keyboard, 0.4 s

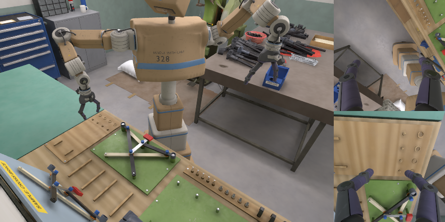R -419 771 951, 1 100 1, 62 -1 79, 69, tips 0 -44 146, 0 42 147. L 436 455 828, 0 100 0, -97 0 -24, 126, tips 0 75 146, 0 -74 147. Base. Camera 900, 2 61 79, 100 -3 0

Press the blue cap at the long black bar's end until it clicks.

esc
